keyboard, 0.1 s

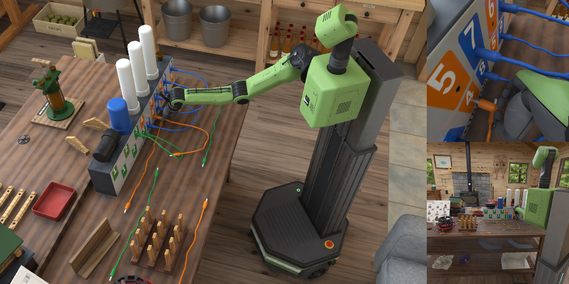R -243 1514 1412, -52 81 -29, 24 46 86, 0, tips 17 38 106, 19 54 109, 6 45 62, -10 43 55. Base. Camera 2345, 0 76 65, 100 0 0

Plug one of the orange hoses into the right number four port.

> a2 r1 w1 thumb 0 1 -1 index 0 -1 -1
